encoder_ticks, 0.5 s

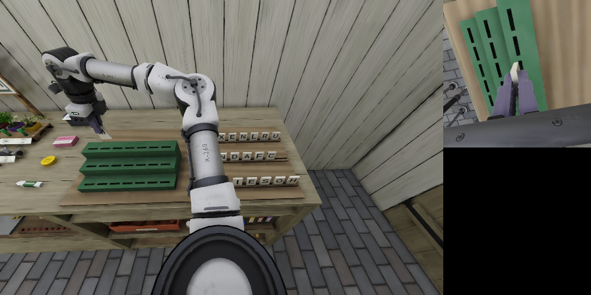R joints -2 109 -90 75 -68 85 -13, 689 428 230, -1 19 -98, 100 1 -1, 6. Torso joints 625. Base. Camera 249 -3 596, 67 -2 -74, -3 -100 0
2029,3291,1027,2896,1269,3013,1896,6,625,0,0,2048

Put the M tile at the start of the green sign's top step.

1857,3243,977,2707,1230,3001,1870,0,625,0,0,2048
